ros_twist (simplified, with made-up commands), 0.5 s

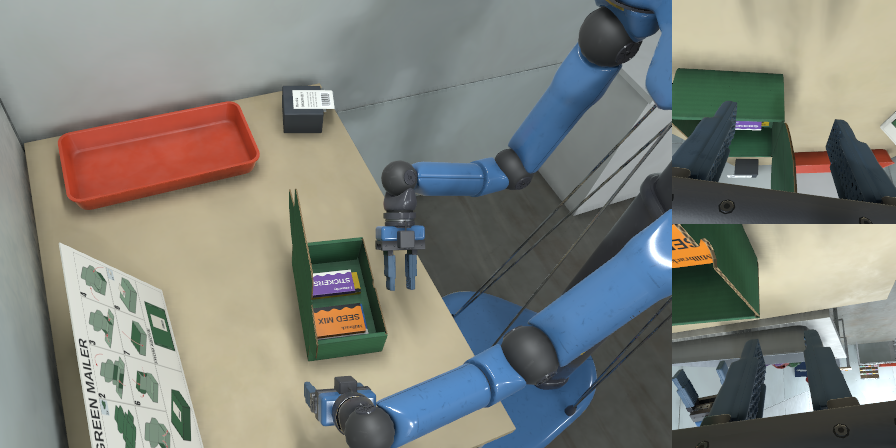R 469 62 923, 2 79 -61, -99 -5 -10, 34. L 642 280 926, 14 -61 -78, 99 5 14, 75. Base. Camera 770 683 1996, -14 -58 -80, -99 11 8

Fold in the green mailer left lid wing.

right_twist: {linear: {x: 0.126, y: -0.139, z: 0.080}, angular: {x: 0.01, y: 0.00, z: 0.01}}
right_gripper: {position: 0.034}
left_twist: {linear: {x: 0.124, y: -0.034, z: 0.093}, angular: {x: -0.01, y: 0.00, z: 0.04}}
left_gripper: {position: 0.075}
cmd_vel: {linear: {x: 0.000, y: 0.000}, angular: {z: 0.000}}
